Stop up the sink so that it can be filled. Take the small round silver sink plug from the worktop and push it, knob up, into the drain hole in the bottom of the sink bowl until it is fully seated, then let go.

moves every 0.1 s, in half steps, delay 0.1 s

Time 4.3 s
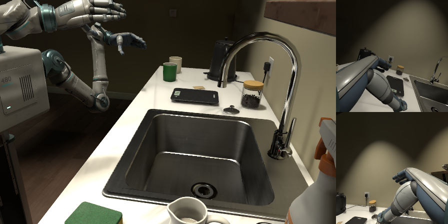C523 R457516441560542568573436475093t515490622i521603619m504605623r487605619l472601598e356531348 L460554556555547431416535458093t515510622i521397619m504395623r487394619l472398598e418618541

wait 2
Li501500500r500508502l500502501
Li502500500m501500500r500536501l501519507
Li502500500m502500500r501558485l504543503
Lr503560464l508560482
Lr504538462l509548467
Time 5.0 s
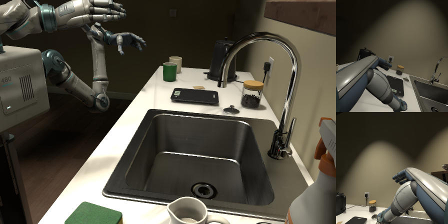C523 R457516441560542568573436475093t515490622i521603619m504605623r487605619l472601598e356531348 L460554556555547431416536458093t515510622i523397619m505395623r487430620l473419605e418618541

Lr503516473l506525471
Lr501504488l503506487
Lt500499500i500501500m500501500r500501494l502502494
L513498494t500488500i500511503m500512500
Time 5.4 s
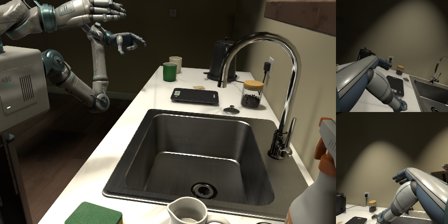C523 R457516441560542568573436475093t515490622i521603619m504605623r487605619l472601598e356531348 L460554556555547431416536458093t515510622i523397619m506395623r491468581l481467574e418618541

L531494486502500502500
L556490476503500507500t500489500m500511500
L576488468504498509500t500488500i500512502m500511500
L589484462506498511500t500489500i500518501m500512500
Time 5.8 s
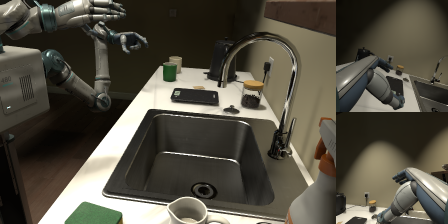C523 R457516441560542568573436475093t515490622i521603619m504605623r487605619l472601598e356531348 L466552553553549431415534459077t515498622i523407622m506407623r491468579l482468571e420617540

L598482458507498516500t500491500m500512500
L600482458509496516500t500494500i500509500m500512500e545460490
L600482458509496516500t500495500i500504500m501505500e556452474
L600482457509496518500t500495500m501505500e562444463
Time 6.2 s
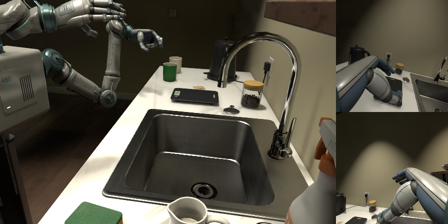C523 R457516441560542568573436475093t515490622i521603619m504605623r487605619l472601598e356531348 L487549545548558434412526459049t515487622i523424623m506421623r491468579l482468571e429610539

L600482457509496518500t500496500m500501500e562438455
L597482462509496518500t500499499i500503499m500505499r500501498l501500499e567430419
L589484464509496516500t500498500i501500500m500501500r500500499l501500500e565420384
L583488461507496514500t500499500i500501500m500501500e549418383
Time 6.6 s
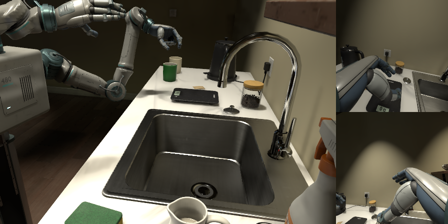C523 R457516441560542568573436475093t515490622i521603619m504605623r487605619l472601598e356531348 L509546536540569439410516459040t515482622i523427623m506426623r491468578l482468571e443596528

L588496458507496514500t500494499i500502500m500502499r500501498l501500499e533418396
L596508460509496514500t500499500i500499500m500499500r500501500l500499500e518420408
L598522460509496514500t500498500m500499500e507424422
L598534460507498514500i500498500e500428439
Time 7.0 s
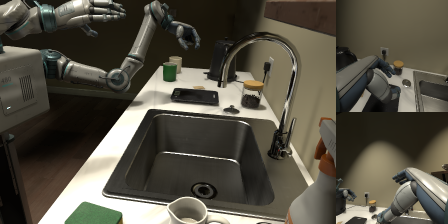C523 R457516441560542568573436475093t515490622i521603619m504605623r487605619l472601598e356531349 L528546528532576444409507458035t515478622i524428623m506428622r491469578l482468570e451578506

L589550462504498509500l501500501e497442453
Re498500500 L583564463503498505500r500499500e494458460
L574574468e493474472
L567582472r500500499e495486483
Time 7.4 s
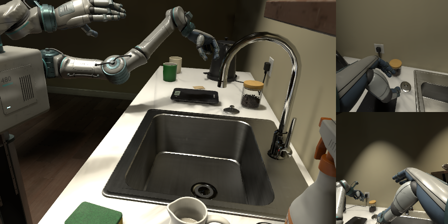C523 R457516441560542568573436475093t515490622i521603619m504605623r487605619l472601598e356531348 L547557520525581447409501458037t515478622i524426623m506427623r491469579l482468570e451564496

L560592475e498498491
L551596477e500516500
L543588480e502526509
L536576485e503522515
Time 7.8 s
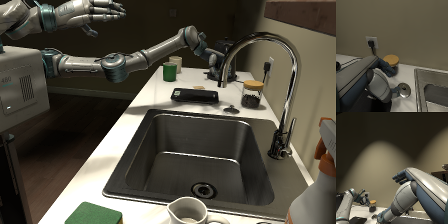C523 R457516441560542568573436475093t515490622i521603619m504605623r487605619l472601598e356531349 L560575515525581447409501458037t515478622i524426623m506427623r491469579l482468570e451563495

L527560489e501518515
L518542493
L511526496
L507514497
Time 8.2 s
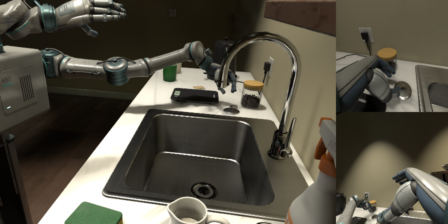C523 R457516441560542568573436475093t515490622i521603619m504605623r487605619l472601598e356530349 L566588512526581447409501458037t515478622i524426623m506427623r491469579l482468570e451567499

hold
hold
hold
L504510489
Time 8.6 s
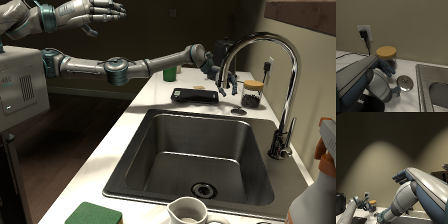C523 R457516441560542568573436475093t515490622i521603619m504605623r487605619l472601598e356531349 L567590512526581447409502458037t515478622i524426623m506427623r491469579l482468570e451567499

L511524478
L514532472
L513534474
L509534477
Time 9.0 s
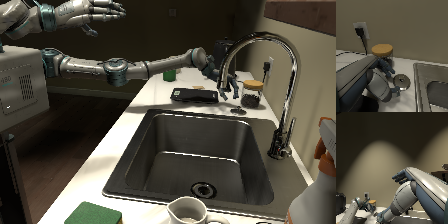C523 R457516441560542568573436475093t515490622i521603619m504605623r487605619l472601598e356531349 L569594508526581447409502458037t515478622i524426623m506427623r491469579l482468570e451568499

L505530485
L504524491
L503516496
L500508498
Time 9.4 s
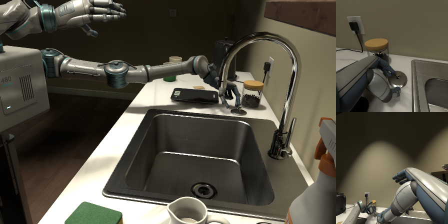C523 R457516441560542568573436475093t515490622i521603619m504605623r487605619l472601598e356531349 L570601504526581447409502458037t515478622i524426623m506427623r491469579l482468570e451570500

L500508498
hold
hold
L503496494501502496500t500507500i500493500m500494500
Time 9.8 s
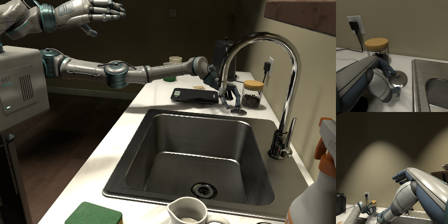C523 R456516441560542568573436475093t515490622i521603619m504605623r487605619l472601598e356531349 L570601505527581447409502458037t515478622i524426623m506427623r491469579l482468570e451571500

L506486491502504492500t500517500i500481499m500483500
L508484489504506493500i500482499
L506488491504508491500i500490500m500490500
L506496489502506492500i500499500
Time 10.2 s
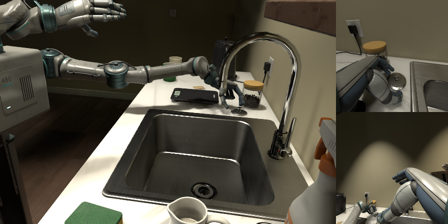C523 R457516441560542568573436475093t515490622i521603619m504605623r487605619l472601598e356531348 L572599503529580448409507460065t515491622i524411622m507413623r491469579l482468570e451570499

L507506487
L504514489500502498500
L502518492
L500518492
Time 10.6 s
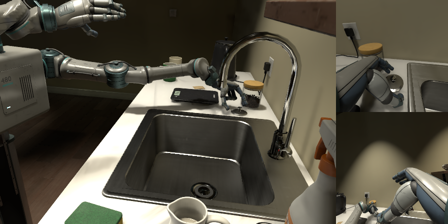C523 R457516441560542568573436475093t515490622i521603619m504605623r487605619l472601598e356531349 L573600500530580448408511463070t515495622i524410622m507410623r491469579l482468570e451571499

L497516493
L490508498500500502500
L484502499499500504500
L476498499499502504500
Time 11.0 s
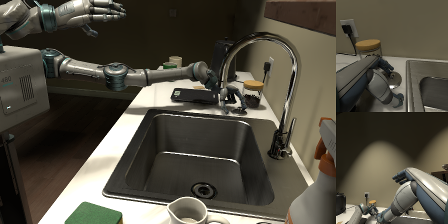C523 R457516441560542568573436475093t515490622i521603619m504605623r487605619l472601598e356531349 L572603499530580447408510463070t515495622i524410622m507410623r491469579l482468570e451572497

L473496501499504506500
L473496501498504508500e493510482
L473498501498504508500
L473498501499504506500
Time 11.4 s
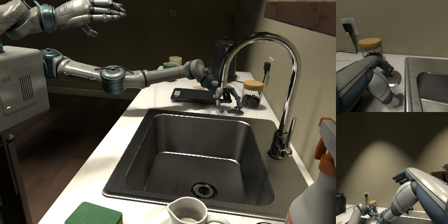C523 R457516441560542568573436475093t515490622i521603619m504605623r487605619l472601598e356530349 L566603499525580446407506465070t515495622i524410622m507410623r491469579l482468570e449574491

L475498501499502504500
L480498500499502504500
L486500499
hold
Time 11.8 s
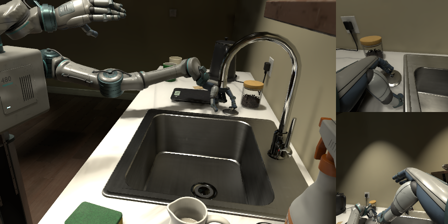C523 R457516441560542568573436475093t515490622i521603619m504605623r487605619l472601598e356531349 L561602499522581445406503467070t515495622i524409622m507410623r491469579l482468570e448576487

hold
L500500502
hold
L502500500t500494500i500510501m500506500
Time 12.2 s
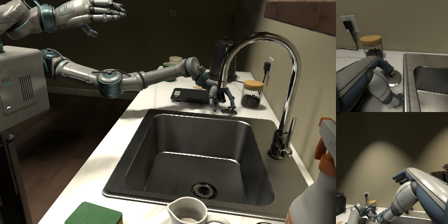C523 R457516441560542568573436475093t515490622i521603619m504605623r487605619l472601598e356531348 L560602499521581445406502467070t515495622i524410622m507410623r491469579l482468570e447576486

L510500502t500488500i500516501m500512500
L517500505502500502500i500515500m500512500
L523500507t500492500i500497500m500511500
L523498507m500505500
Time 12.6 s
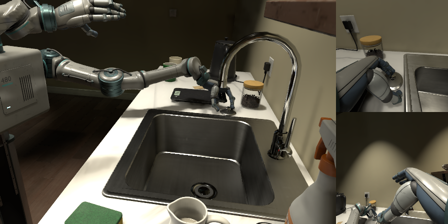C523 R457516441560542568573436475093t515490622i521603619m504605623r487605619l472601598e356531348 L562602500520581445406502467049t515485622i524423623m507420623r491469579l482468570e448575489

L519498506t500496500m500504500
L513500505t500505500i499500500m500501500
Lt500500499i499505500m500504499r500501497l501500499
Lt500498500i500508500m500501500r500500499l500500501
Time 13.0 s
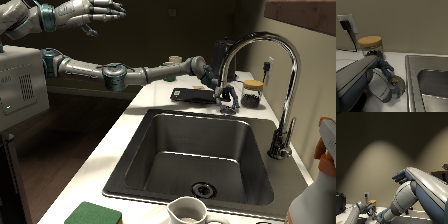C523 R457516441560542568573436475093t515490622i521603619m504605623r487605619l472601598e356531348 L566602501520581445405501467046t515482622i524415623m506426623r491469579l482468570e450572496

Lt500497500i500508500l500500501
Lt500498500i500506499m500498500
Lt500497500i500498500m499500500
Lt500492499i500499500m500503499r500501498l501500499
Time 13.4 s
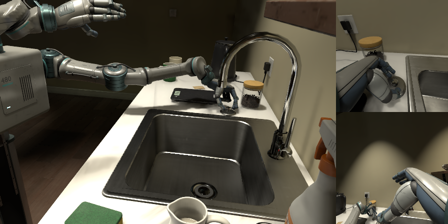C523 R457516441560542568573436475093t515490622i521603619m504605623r487605619l472601598e356530348 L566602501520581445406502467040t516481622i523425623m507427623r491469578l482468570e450572496

Lt500499500i500502500m500501500r500500499l501500500
Lt499497500i500506500m500504500r500499500
Lt499497501i500507500r500500501l500499501
Li500506500m500504500
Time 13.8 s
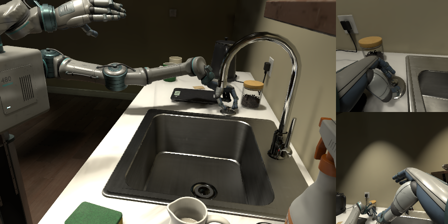C523 R457516441560542568573436475093t515490622i521603619m504605623r487605619l472601598e356530349 L566602501520581445406502467034t515477622i523426623m506429622r491469578l482468570e450572496

Lt500496500i500507500m500504500
Lt500495500i500506500m500504501r500500499
Lt500495499i500507499m500504500
Lt500495500i500507499m500505500
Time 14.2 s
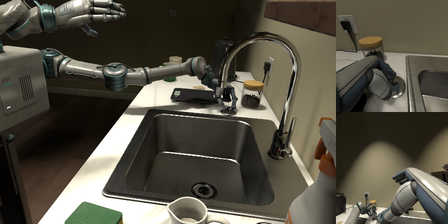C523 R457516441560542568573436475093t515490622i521603619m504605623r487605619l472601598e356530349 L566602501520581445406502467023t515472622i523434623m506434623r491469579l482467570e450572496

Lt500500499m500506500
Lt500501500i500498500m500505500
Lt500496499i500499500m500501499
Lt501489497i499502499m500502498r500501497l501501498
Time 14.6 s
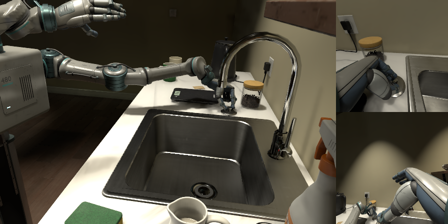C523 R457516441560542568573436475093t515490622i521603619m504605623r487605619l472601598e356530349 L566602501520581445406502467017t515471622i524439623m506439623r491469578l482467570e450572496

Lt502485496i499505499m500504498r500501496l502501496
Lt501492498i500502500m500503499r500501496
Li500504499m500504498r500501496l502501496
Lt500492497m500506497r500501496l501501496
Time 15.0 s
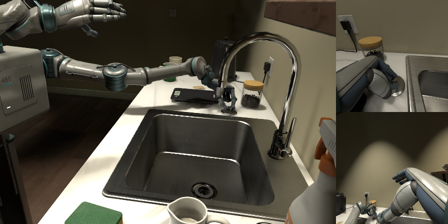C523 R457516441560542568573436475093t515490622i521603619m504605623r487605619l472601598e356530348 L566602501520581445406502467014t515467622i523439623m506438623r491469575l483468567e450572496

Lt500491497i499504499m499507497r500501496l501501496
Lr500501496l501500496
Lm500506498r500501496l501500496
Lr500501496
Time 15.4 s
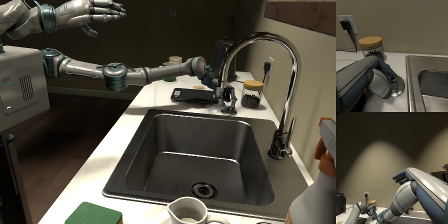C523 R457516441560542568573436475093t515490622i521603619m504605623r487605619l472601598e356530348 L566602501520581445406502467014t515468622i524439622m506438622r492471571l483470562e450572496

L502500502r500501496l500500497e502488500
Lr500500496e504474499
Le501466494
Le500466498
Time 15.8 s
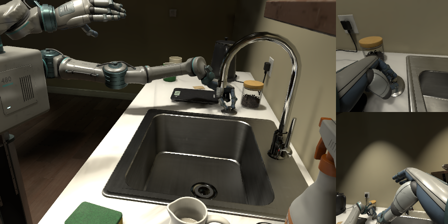C523 R457516441560542568573436475093t515490622i521603619m504605623r487605619l472601598e356531349 L567602502520581445406501467014t515468622i523439623m507438623r492472567l483470558e451569496

Re498500500 L500500500t501491497m499506498r500500497e500470500
L500500502e500462502
L500500502e501464506
Le498468508
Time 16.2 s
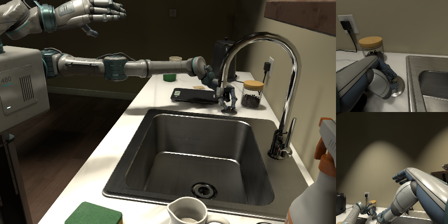C523 R457516441560542568573436475093t515490622i521603619m504605623r487605619l472601598e356530349 L567602501520581445405502468014t515468622i523439623m506438623r492472565l483469557e451562495

Le500472510
L500502502e501472515
Le499472516
L500502502e498474518
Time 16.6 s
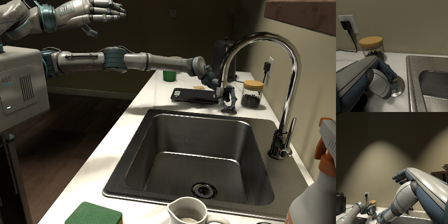C523 R457516441560542568573436475093t515490622i521603619m504605623r487605619l472601598e356530349 L567602501520581445405502468014t515468622i523439623m506438623r492472565l483470557e450555498

Le498476520
hold
hold
hold
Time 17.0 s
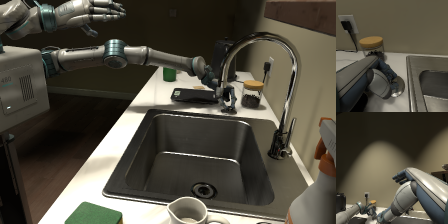C523 R456516441560542568573436475093t515490622i521603619m504605623r487605619l472601598e356530349 L566602501520581445405502468014t515468622i523439623m506438623r492472565l483470557e450551501

L500482500t501489497i499506499m500506498
L498462498t501488497m500507498e496478501
L494440487500504500500t501491497i499505499m500505498e492468498
L487434471502510500500i500503499m500506497
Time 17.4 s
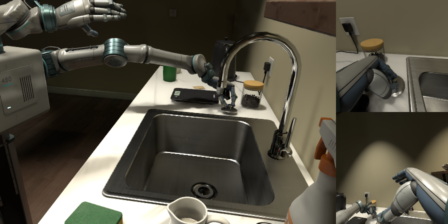C523 R457517441560542568573436475093t515490622i521603619m504605623r487605619l472601598e356531349 L567598501520581445405502468014t515467622i523440622m506438623r492472565l483470557e450549501

L474452444502516500500
L465478420502518500500t501490497m500505498
L461496409502520500500
L459506406504524501500t501489497m499506498
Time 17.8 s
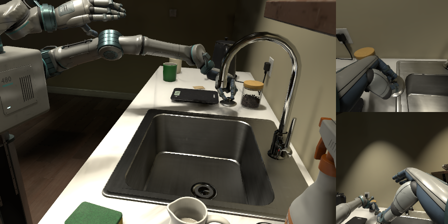C523 R457516441560542568573436475093t515490622i521603619m504605623r487605619l472601598e356530349 L561588490515582444403502478014t515468622i524440622m507438622r492472565l483470557e446541495

L460518411504524503500t501491497
L464530415504524503500
L465544420502524500500
L468556424502524500500e496508481
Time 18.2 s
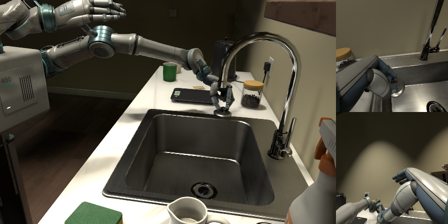C523 R457516441560542568573436475093t515490622i521603619m504605623r487605619l472601598e356530349 L552592470504583445400502495014t515468622i524440622m506439623r492472565l483470557e442538485

L470564433504522503500e502516488
L473572440504520501500
L475580442502518500500
L478582447500514500500
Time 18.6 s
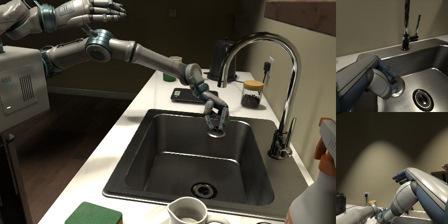C523 R457516441560542568573436475093t515490622i521603619m504605623r487605619l472601598e356530349 L545606454495585447401501512014t515468622i524440622m506439623r492472565l483470557e442541481

L480576457
L484566466
L489552475
L491534482500500500500
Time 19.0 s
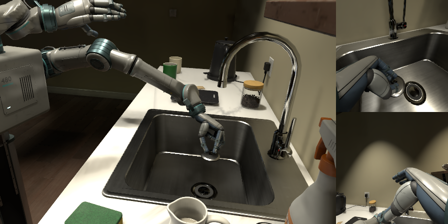C523 R457516441560542568573436475093t515490622i521603619m504605623r487605619l472601598e356530349 L541621445491585448402501518014t515468622i524440622m506439623r492472565l483470557e443548478

L494520491
L497510495
hold
hold
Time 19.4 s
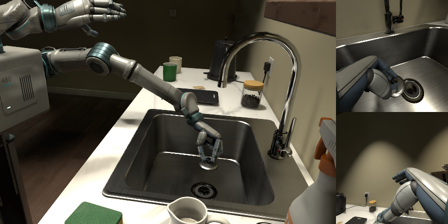C523 R457516441560542568573436475093t515490622i521603619m504605623r487605619l472601598e356530349 L539628442491585448402501518014t515468622i524440622m506439623r492472565l483470557e443551477

hold
L495510483
L491522464
L487530451
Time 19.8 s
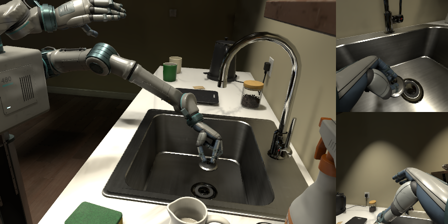C523 R457516441560542568573436475093t515490622i521603619m504605623r487605619l472601598e356530349 L539629440491585447402501518014t515468622i524439622m506439623r492472565l483470557e443551477

L485532444e496518487
L485536452e503518496
L489538463e504522501
L494538478500500498500e504528499
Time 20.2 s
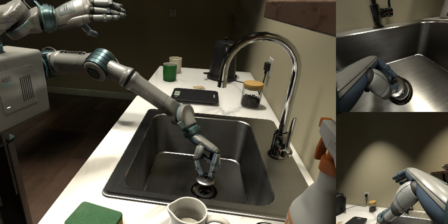C523 R457516441560542568573436475093t515490622i521603619m504605623r487605619l472601598e356530349 L536636429491585448402501518014t515468622i524439622m506439623r492472565l483470557e442556474

L496532489
L497528495
L500522498t500491497i499504499m500505498
L500524500
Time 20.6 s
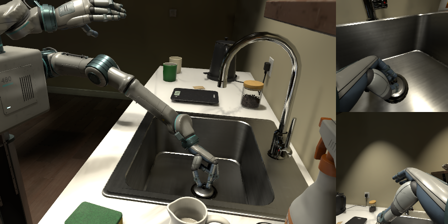C523 R457516441560542568573436475093t515490622i521603619m504605623r487605619l472601598e356530349 L535643426492585448402502518014t515468622i524439622m506439623r492472565l483470557e443561474

L500532502t499490497
L500540502t500488497i499504499
L498550502t501485496m500505499
L496550501t501484495i499504499
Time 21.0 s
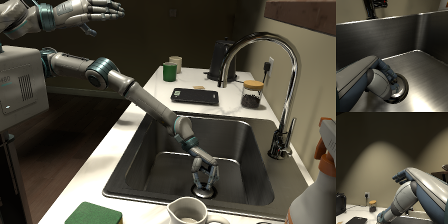C523 R455516441560542568573436475093t515490622i521603619m504605623r487605619l472601598e356530349 L535645426493584447402504518014t515470622i523441622m506441621r492472565l483470557e443564475

hold
hold
L496534501
L496522501
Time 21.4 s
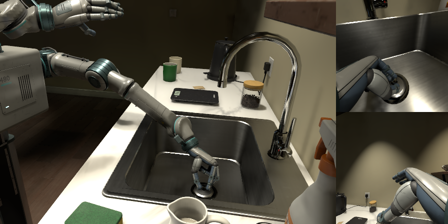C523 R455516441560542568573436475093t515490622i521603619m504605623r487605619l472601598e356530349 L535645426494584447402505518014t516470622i523442622m507442620r492472565l483470557e443565475

L496508501
L496498501
L498496502
hold
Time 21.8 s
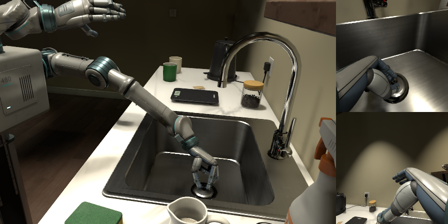C523 R457517441560542568573436475093t515490622i521603619m504605623r487605619l472601598e356531349 L535644426493585448402503518014t516469622i523440622m507440622r492472565l483470557e443562474

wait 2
L500500500t501489497m499505498
Lt500496499i500502500m500502500r500500499
Lt500501500i500499500m500499500r500501500
Lt500503500i500497500m500496500r499500500
L498490502t500505499i500494500m500494500r500500499
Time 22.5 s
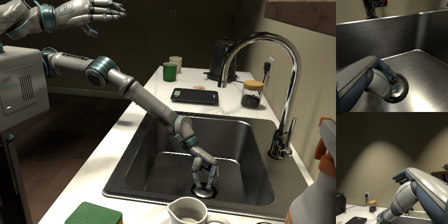C523 R457516441560542568573436475093t515490622i521603619m504605623r487605619l472601598e356530349 L535644426492585448402502518016t516470623i523439623m507440622r492472565l483470557e443562474

L495474503t500515499i500482500m500481500r500499505l500500502
L495456505t500525499i500473499m500472500r500499506l500499508
L494444511t500529500i500467496m500466500r500500506l500500506e495442507
L490428520t499526500i500475496m500474500r499498507l499499509e491424513
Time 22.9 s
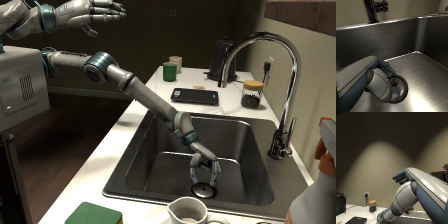C523 R457516441560542568573436475093t515490622i521603619m504605623r487605619l472601598e356530349 L534639427492585448402502518048t516484622i523422623m507421623r492471569l483469560e442557473

L486418530e484420511
L482416541r499498505l500499505e482416521
L480420549e480420529
L481422557500500502500l500499502e476426528
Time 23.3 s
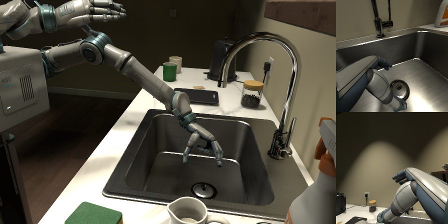C523 R457516441560542568573436475093t515490622i521603619m504605623r487605619l472601598e356530349 L531622433492585448402502518093t515509622i523397619m507395623r491469577l482469568e439539477

L481430566l500499502
L480434571
L480440571
L481448564
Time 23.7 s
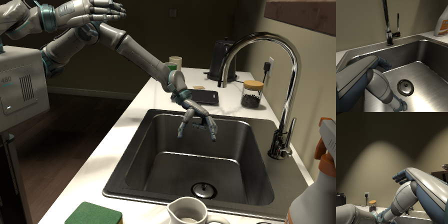C523 R457516441560542568573436475093t515490622i521603619m504605623r487605619l472601598e356530349 L527606446492585447402502518093t515510622i523397619m507395623r491469578l482468570e433524483

L485454558
L487462546
L491472535
L496486520
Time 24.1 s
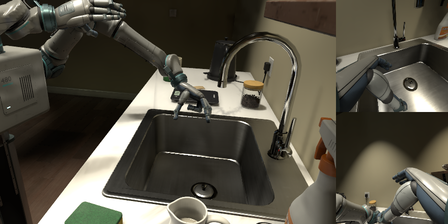C523 R457516441560542568573436475093t515490622i521603619m504605623r487605619l472601598e356530349 L523595459492585447402502518093t515510622i523397619m507395623r491469578l482468570e428516488

hold
hold
L500500498
hold
